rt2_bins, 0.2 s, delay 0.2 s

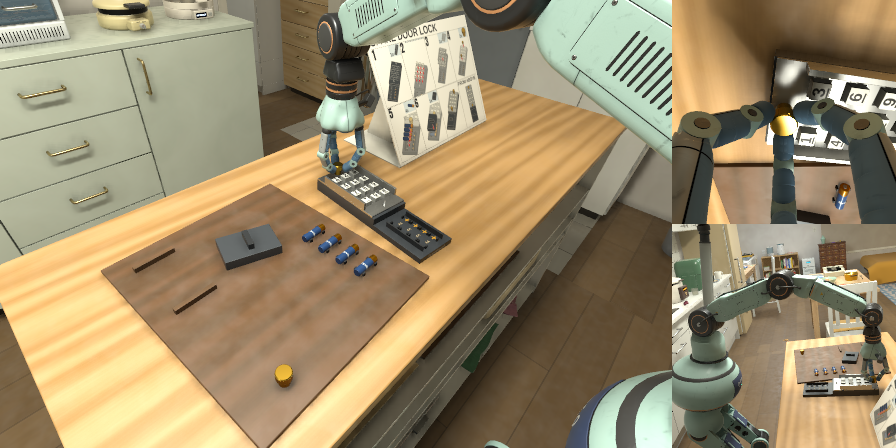R 626 -160 55, 0 0 -100, -89 45 0, 18, tips 0 -17 146, 14 9 147, -15 8 146. Base. Camera 144 361 467, 52 -57 -63, -71 -70 4

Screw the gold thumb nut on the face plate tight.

0 128 128 128 128 128 64 251 128 128 128 128 128 128 128 127 128 128 128 128
